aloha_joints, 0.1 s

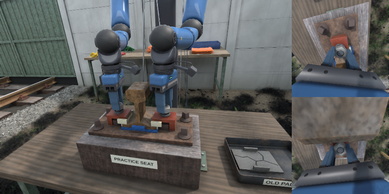R joints -16 27 69 0 -95 99, 576 -75 225, 0 0 -100, 99 13 0, 36. L joints -13 25 71 0 -96 -99, 573 101 224, 0 0 -100, 93 -37 0, 36. Torso joints 820. Base. Camera 1072 192 486, -87 -27 -40, -27 96 -7
[-0.226, 0.434, 1.246, 0.004, -1.679, -1.722, 0.38, -0.276, 0.466, 1.196, 0.004, -1.663, 1.720, 0.38, 0.820, 0.000, 0.000, 0.000]

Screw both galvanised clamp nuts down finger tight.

[-0.229, 0.432, 1.249, -0.005, -1.682, -2.218, 0.00, -0.279, 0.468, 1.192, -0.004, -1.663, 2.220, 0.27, 0.819, 0.000, 0.000, 0.000]
